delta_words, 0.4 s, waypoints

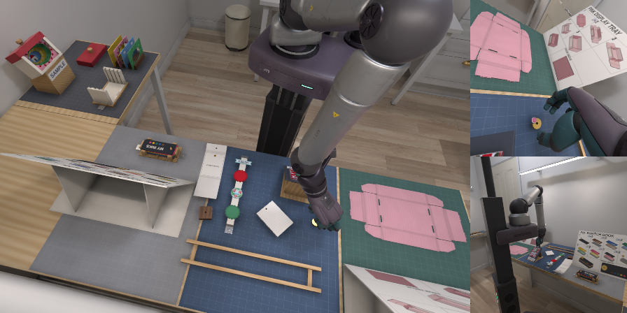R 288 725 266, 0 100 0, 71 0 -70, 40, tips 15 19 124, 24 74 125, 6 74 125, -10 40 66, -21 39 59. Base. Camera 1644, 4 83 55, 100 -4 0

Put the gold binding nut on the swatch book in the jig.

R down 16 near 1 cw 2 close 7t500504500i499498500m500498500r500501499l500500500 B500500500
